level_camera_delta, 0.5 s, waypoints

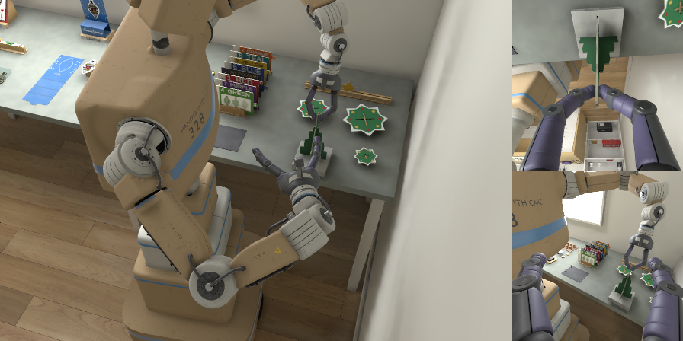R 73 903 817, -19 7 98, 98 -5 19, 126, tips 0 -74 146, 0 74 147. L 185 1091 1111, -14 94 -31, 94 3 -34, 0, tips 0 7 145, 0 -7 146. Base. Camera 1293, 0 77 64, 100 0 0

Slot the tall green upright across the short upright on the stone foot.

R500500500 L501517500500500500500t500488494i500517491 B500500500
